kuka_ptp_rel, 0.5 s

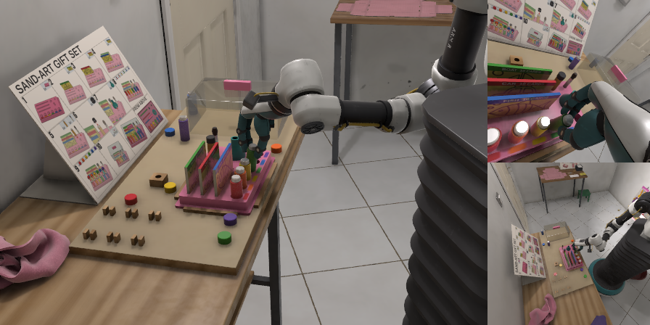R joints -9 18 115 -23 -88 75, 356 -409 936, 12 -8 -99, 33 -94 11, 17, tips 15 29 124, 24 61 125, 7 61 125, -10 42 56, -22 41 51. Torso joints 452. Base. Camera 646 716 1541, -20 -85 -48, -96 26 -5

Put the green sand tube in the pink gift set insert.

PTP_REL {A1 4.91, A2 1.66, A3 -3.71, A4 6.31, A5 -5.79, A6 -3.67}
GRIP(2.3)
